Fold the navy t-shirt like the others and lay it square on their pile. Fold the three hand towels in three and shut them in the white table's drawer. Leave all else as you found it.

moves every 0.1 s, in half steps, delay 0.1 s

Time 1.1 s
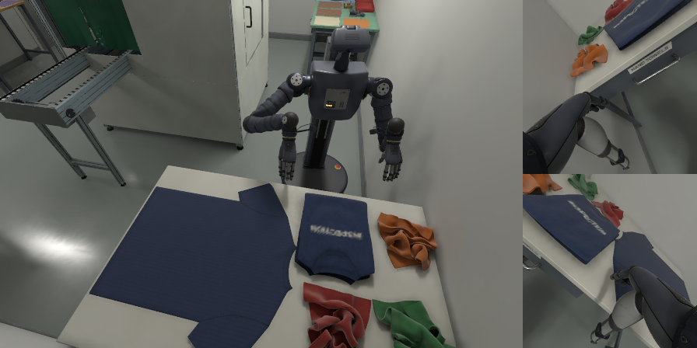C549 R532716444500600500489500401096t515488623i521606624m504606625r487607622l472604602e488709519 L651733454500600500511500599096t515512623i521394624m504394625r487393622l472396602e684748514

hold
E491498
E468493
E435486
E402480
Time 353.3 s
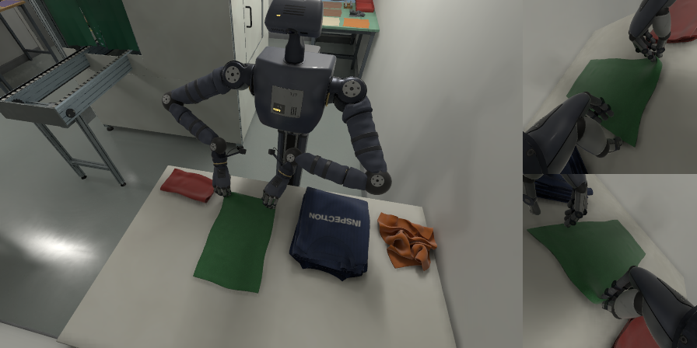C549 R460729422500600500510500401000t515539625i523552626m504552626r488547621l472549609e401660500 L509725408502600500571498570041t515481624i521425625m504425625r487425622l473423609e598670385

L497520503496468506500
L496512501497480503500
L498506501498492501500
L500500500
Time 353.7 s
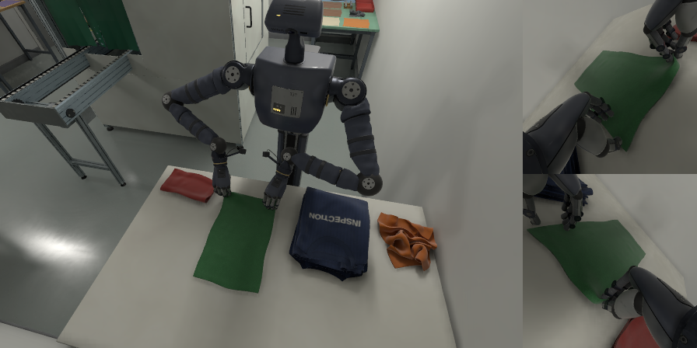C549 R460729422500600500510500401000t515539625i523552626m504552626r488547621l472549609e401660500 L508728408498600498556503582041t515481624i521425625m504425625r487425622l473423609e594677389

hold
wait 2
L502506506t500498500i500501500r500503500l500503500
L502512512t501489498i500505499m500503499
L502514512t500497500i500501500m500501500r500502500
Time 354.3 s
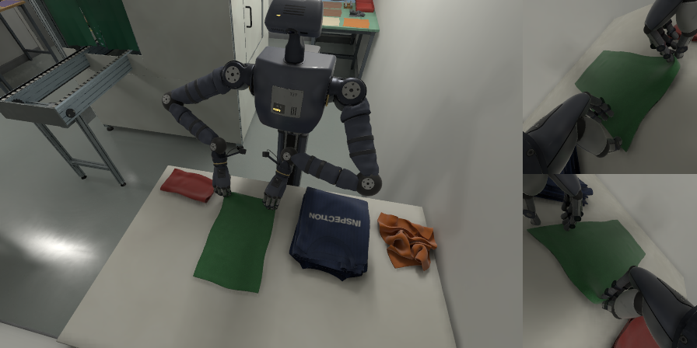C549 R460729422500600500510500401000t515539625i523552626m504552626r488547621l472549609e401660500 L509728408498600498556503583040t515481624i521426625m504425625r487426622l473424609e594678389

L504512509t501490498i500505499m500503499
L502510506t500503501i500500501m500502501
L501510504t500497500i500502500m500501500
L501510502t499505501i500499500
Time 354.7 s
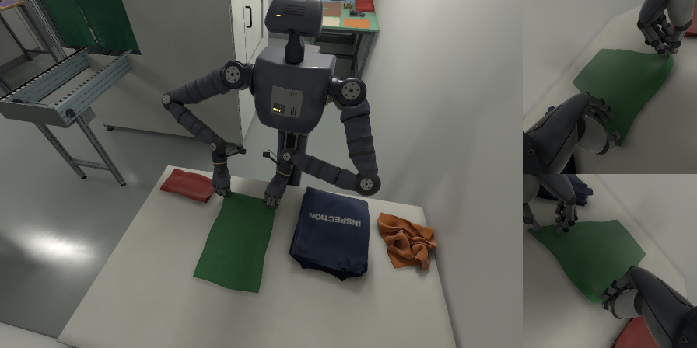C549 R460729422500600500510500401000t515539625i523552626m504552626r488547621l472549609e401660500 L509731411499600498556503582028t516472623i521430625m504428625r487428622l473426609e594679391

L501510502i500499500
L501508502
L500506500
L500504500
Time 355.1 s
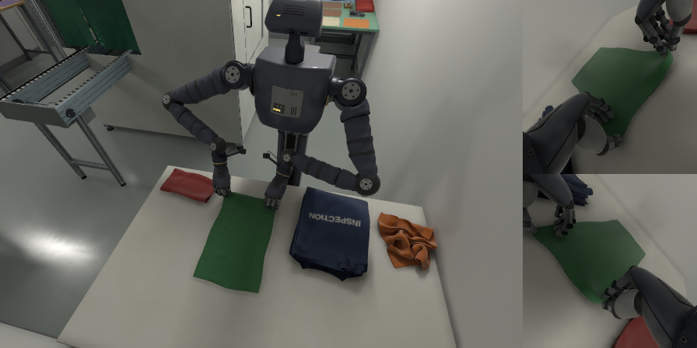C549 R460729422500600500510500401000t515539625i523552626m504552626r488547621l472549609e401660500 L509733411499600498556503582033t515477624i521429625m504428625r487428622l473426609e594680392

hold
hold
L499500498t500497500i500504500m500503500r500504500l500504500
Lt500496500m500504500r500505500l500505500
L499500496t500496500i500505500r500505500l500505500
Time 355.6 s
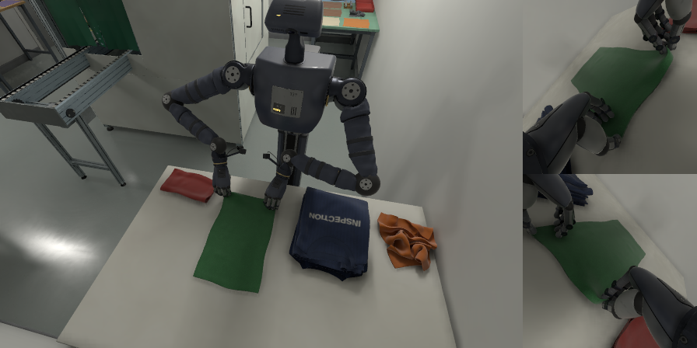C549 R460729422500600500510500401000t515539625i523552626m504552626r488547621l472549609e401660500 L509733411498600498556503582033t515477624i521429625m504429625r487429622l472427609e594680392

L499500496t500496500i500505500m500504500r500505500l500505500
L499500496i500505500m500504500r500505500l500505500
L500502496t500496500i500505500m500504500r500505500l500505500
L500502496t500496500i500505500m500504500r500505500l500505500
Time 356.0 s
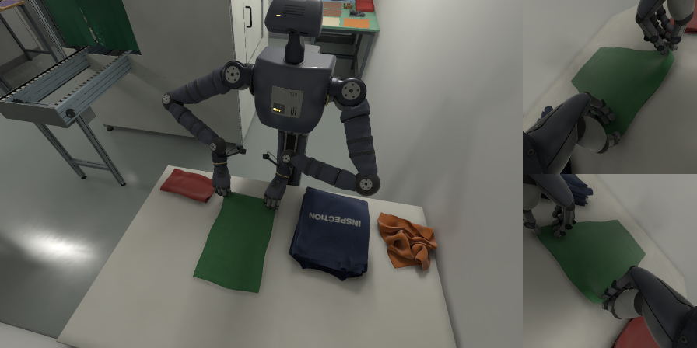C549 R460729422500600500510500401000t515539625i523552626m504552626r488547621l472549609e401660500 L509733410498600498556503582022t515472624i521436625m504434625r487436622l472434609e594680391

Lt500496500i500505500m500504500r500505500l500505500
L499500498t500496500i500505500m500504500r500505500l500505500
L499500496t500496500i500506500m500504500r500505500l500505500
L499500496t500496500i500506500m500504500r500505500l500505500
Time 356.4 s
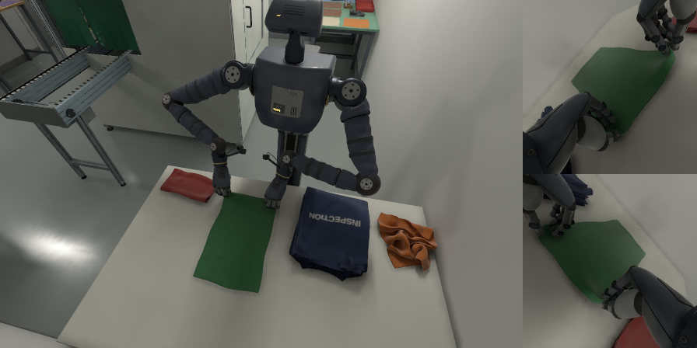C549 R460729422500600500510500401000t515539625i523552626m504552626r488547621l472549609e401660500 L509733409498600498556503583013t515468624i521441626m504439625r487442622l472441609e595680391

L499500496t500495500i500506499m500504500r500505500l500505500
Lt500495500i500507499m500504500r500505500l500505500
L499502498t500495500i500506499m500504500r500505500l501505500
L499502498t500494500i500505499m500504500r500505500l501504500
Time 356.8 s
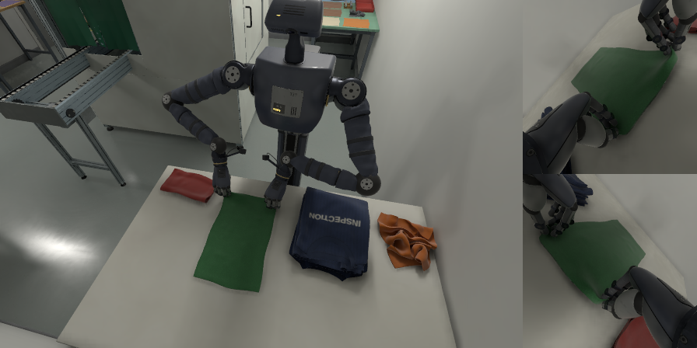C549 R460729422500600500510500401000t515539625i523552626m504552626r488547621l472549609e401660500 L509733409499600498556503583003t515463625i521448626m504444625r487449622l472447609e595680391

Lt500493500i500504499m500505500
Lt500492499m500505500
Lm500506499
L502500499t500494498m500503499
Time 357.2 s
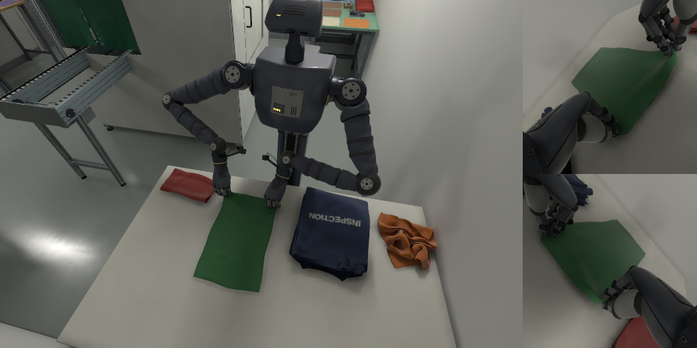C549 R460729422500600500510500401000t515539625i523552626m504552626r488547621l472549609e401660500 L508733409498600498556503582000t515461626i521451625m504446626r487453622l473451609e594680391

R499496496502500499500 L501490497502500499500t501481494i499508497m501506497
R499490492 L500480494504500499500t502469486i498515493m501509495e498484488
R498486488504500499500 L498474490506500498500t504462481i497519491m501511494e496480484
R496484484 L497472486506500498500
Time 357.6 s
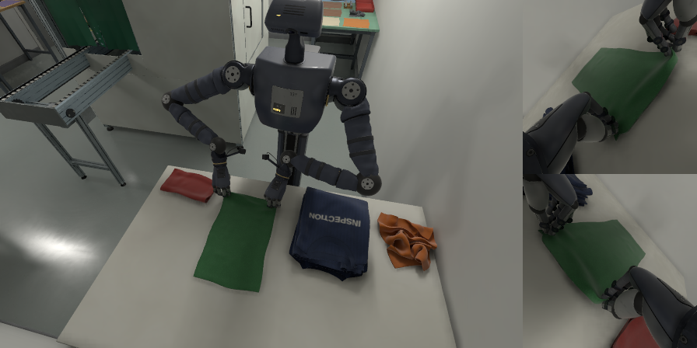C549 R460729421500600501510501401000t515539625i523552626m504552626r488547621l472549609e400660500 L508731408499600499556501583000t515459626i521452625m504447627r487453622l473451609e594678390

R495484482504500499500 L496472484506500498500
R497484480 L495472482506500498500
R496482478506500500500 L497474482507500497500
R495480474508500499500 L496476478508500499500
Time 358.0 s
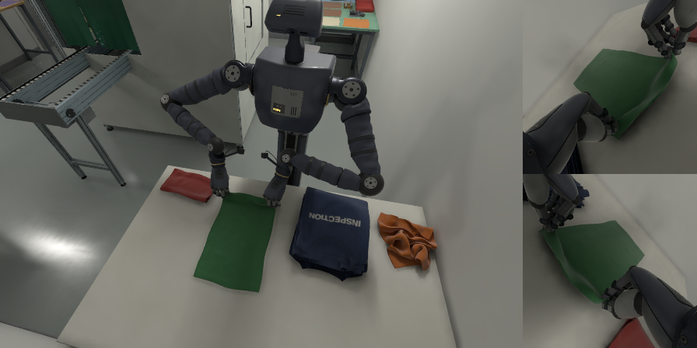C549 R459725418501600503510503401000t515539625i523552626m504552626r488547621l472549609e400659497 L508725405501600503556497582000t514458625i521453625m503446627r487453622l473451609e594675387

R491480471508500499500e497490469 L493476471508500499500
R492478467509500496500 L494476466509500496500
R490478463509500496500 L492476462509500496500
R489476459510500498500 L491476460510500498500
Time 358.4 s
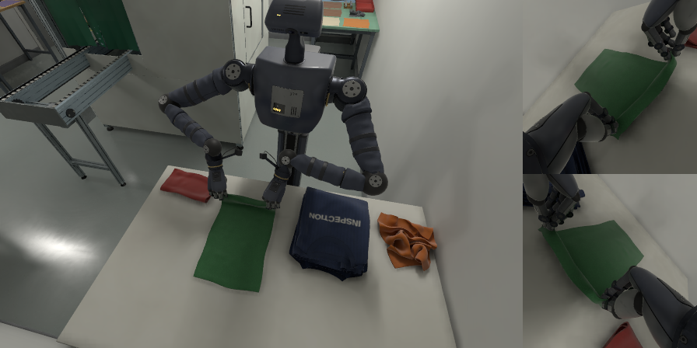C549 R457721412502600510510509401000t515539625i523552626m504552626r488547621l472549609e399657490 L507720399502600509556491582000t514458625i521453625m503446627r487453622l473451609e595670384

R490474457508500499500 L492476456508500499500e503470484
R489472453508500499500 L490478452508500499500
R488470451510500498500 L489480449510500498500
R489470453509500496500 L490482450509500496500
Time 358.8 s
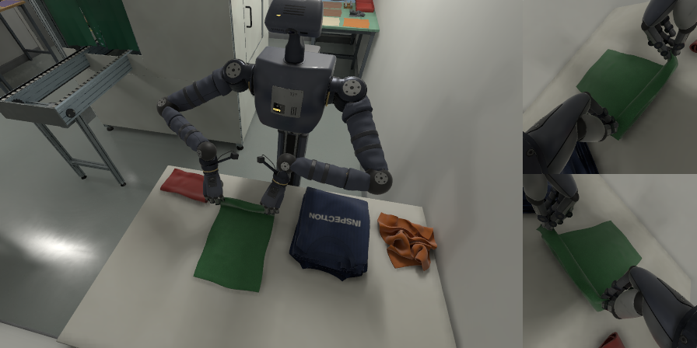C549 R455716403504599516510516402000t515539625i523552626m504552626r488547621l472549609e400657482 L505715390504599516556485581000t514458625i521453625m503446627r487453622l473451609e596664381

R492482469 L494488466
hold
hold
hold
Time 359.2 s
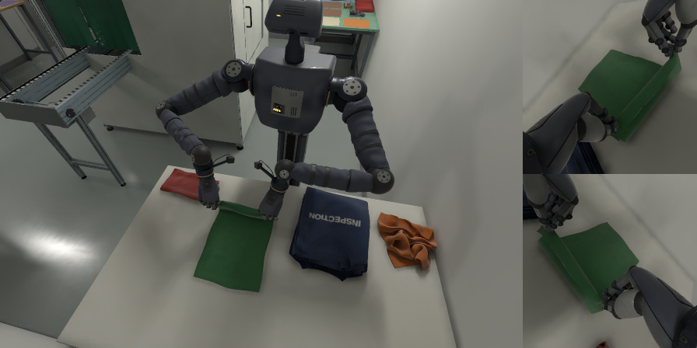C549 R453712396505598521511520403000t515539625i523552626m504552626r488547621l472549609e401656476 L503713383505598520556480580000t514458625i521453625m503446627r487453622l473451609e595661380

hold
R502500499
L500502500
hold
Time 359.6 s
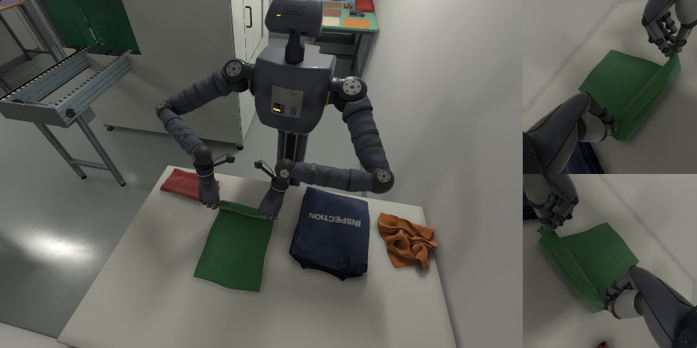C549 R454712397505598520510520402000t515539625i523552626m504552626r488547621l472549609e401656476 L503713384505598520556481581000t514457625i521453625m503446627r487453622l473451609e595662380

L501500502m502513493
hold
hold
hold
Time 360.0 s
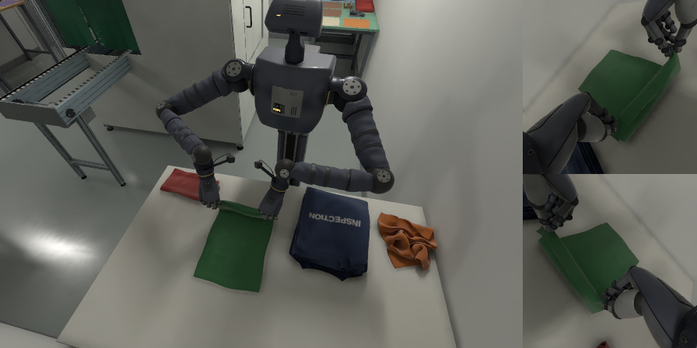C549 R454712397505598520511519402000t515539625i523552626m504552626r488547621l472549609e401656476 L503713384505598520556481581000t514457625i521452625m504446627r487453622l473451609e595662380

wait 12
R495506482506500500500 L496506484506500500500
R492512467510500498500 L492512469510500498500
R491516459512500498500 L491514460512500498500
R491518460512500498500 L494514462512500498500
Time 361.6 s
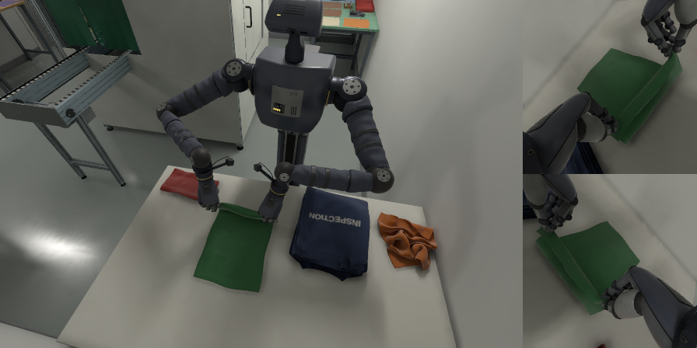C549 R453712395506597523511522403000t515539625i523552626m504552626r488547621l472549609e402657472 L503714382506597523556478580000t514457625i521452625m504446627r487453622l473451609e595662380

R492518462509500496500 L494514466510500498500
R494518466509500496500 L492516469510500498500
R492516469512500498500 L493516471512500498500
R493518471512500498500 L494516472511500496500
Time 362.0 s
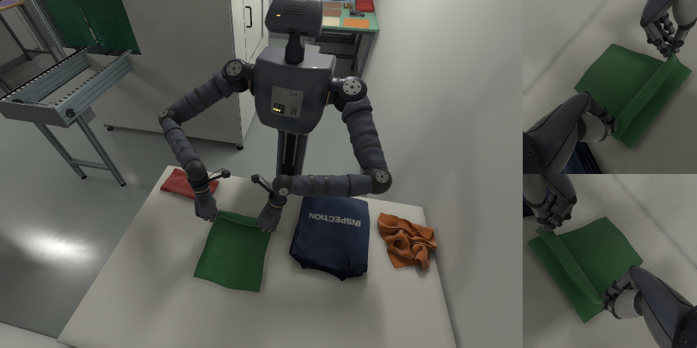C549 R451717386508595531511530405000t515539625i523552626m504552626r488547621l472549609e406659464 L501717374508595532555470577000t514457625i521452625m504446627r487453622l473451609e593662379

R494520472508500499500e516500468 L495518474507500497500e486496497
R495520476504500500500 L496518478504500500500
R496518478504500499500 L497518480504500500500
R496520478504500499500 L497520482504500499500
